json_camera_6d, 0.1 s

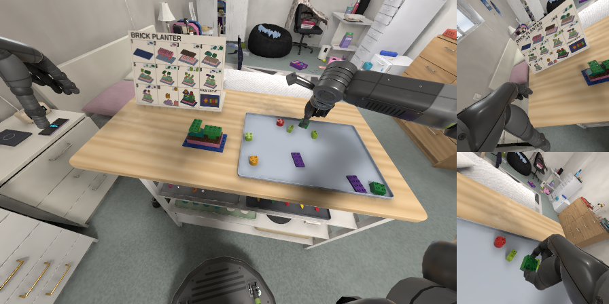R 289 -115 575, -3 63 77, 54 -64 54, 13, tips 15 27 124, 16 67 125, 6 45 63, -10 43 56, -22 42 51. L -342 -98 307, -3 64 77, 20 76 -62, 96, tips 15 12 123, 21 -106 124, 4 -106 125, -13 -107 122, -28 -104 102. Base. Head -11 40. Camera 448, 4 -64 -77
{"right": {"position": [0.289, -0.115, 0.575], "rotation": [-0.839, -0.438, 0.324, 0.543, -0.639, 0.545], "gripper": 0.013, "thumb": [0.015, 0.027, 0.124], "index": [0.016, 0.067, 0.125], "middle": [0.006, 0.045, 0.063], "ring": [-0.010, 0.043, 0.056], "little": [-0.022, 0.042, 0.051]}, "left": {"position": [-0.342, -0.098, 0.307], "rotation": [0.980, -0.132, 0.149, 0.197, 0.758, -0.622], "gripper": 0.096, "thumb": [0.015, 0.012, 0.123], "index": [0.021, -0.106, 0.124], "middle": [0.004, -0.106, 0.125], "ring": [-0.013, -0.107, 0.122], "little": [-0.028, -0.104, 0.102]}, "base": [0.000, 0.000, 0.000], "head": [-0.201, 0.701]}

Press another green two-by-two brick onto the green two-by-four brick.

{"right": {"position": [0.231, -0.116, 0.563], "rotation": [-0.875, -0.388, 0.288, 0.483, -0.663, 0.573], "gripper": 0.000, "thumb": [0.021, 0.063, 0.108], "index": [0.021, 0.031, 0.108], "middle": [0.006, 0.045, 0.063], "ring": [-0.011, 0.043, 0.055], "little": [-0.021, 0.042, 0.051]}, "left": {"position": [-0.343, -0.098, 0.308], "rotation": [0.980, -0.133, 0.148, 0.197, 0.758, -0.622], "gripper": 0.096, "thumb": [0.015, 0.012, 0.123], "index": [0.021, -0.106, 0.124], "middle": [0.004, -0.106, 0.125], "ring": [-0.013, -0.107, 0.122], "little": [-0.028, -0.104, 0.102]}, "base": [0.000, 0.000, 0.000], "head": [-0.198, 0.701]}
